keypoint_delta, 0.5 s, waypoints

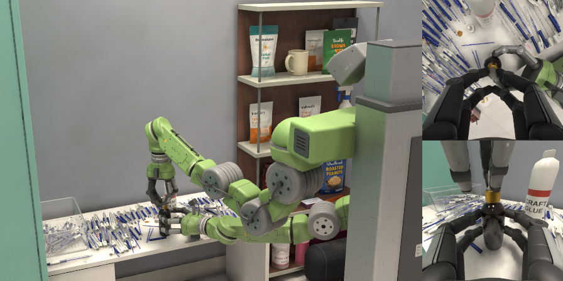R -164 807 1713, -85 9 53, 53 -1 85, 34, tips 18 -24 146, 18 26 146, -18 26 146, -18 -24 145. L -173 736 1699, 0 100 0, 96 0 -29, 9, tips 19 11 146, 18 -13 146, -18 -6 146, -18 5 146. Camera 867, 0 29 96, 100 1 0

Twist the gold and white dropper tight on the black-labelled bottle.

R500500500507501513492501488t500534483i500452473m500453473r500546474 L487502514476501488524501510t499489496i500517493m500514492r500485492
